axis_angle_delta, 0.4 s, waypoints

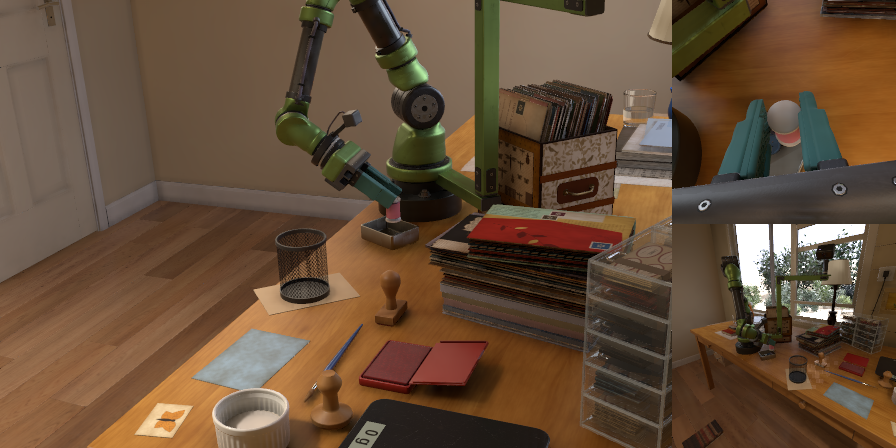R 131 155 96, -63 52 -57, 63 78 1, 26. Camera 696 1487 600, -30 -88 -36, -94 35 -6

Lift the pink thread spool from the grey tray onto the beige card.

position: 1.3 0.2 -0.5; rotation: 0.55 -0.63 0.54 23.7; gripper: 0.0
